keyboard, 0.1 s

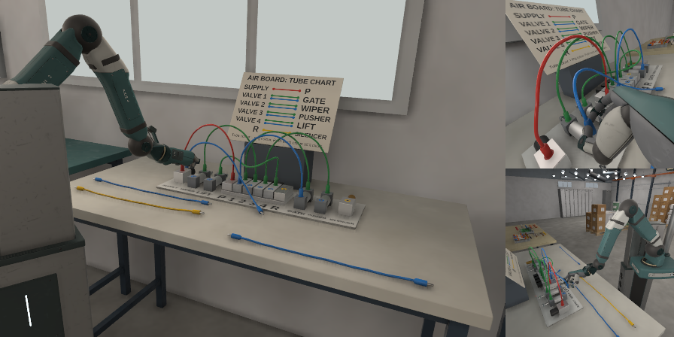R -225 404 1353, 3 60 80, 100 0 -4, 2, tips 18 35 106, 19 58 108, 7 46 63. Base. Camera 502, 1 29 96, 100 -4 0

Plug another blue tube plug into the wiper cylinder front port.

> d5 f3 w5 x2
